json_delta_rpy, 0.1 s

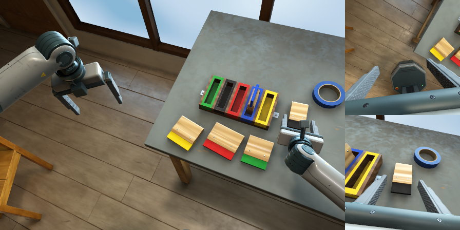R 476 -644 854, 67 -42 -61, -52 -85 0, 84. L 600 10 1110, 0 0 -100, 0 -100 0, 128. Camera 112 -230 1837, 47 3 -88, -21 -97 -14

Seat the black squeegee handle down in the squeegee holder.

{"right": {"position": {"x": -0.6, "y": -0.3, "z": -2.3}}, "left": {"position": {"x": 0.0, "y": 0.1, "z": 0.0}}}
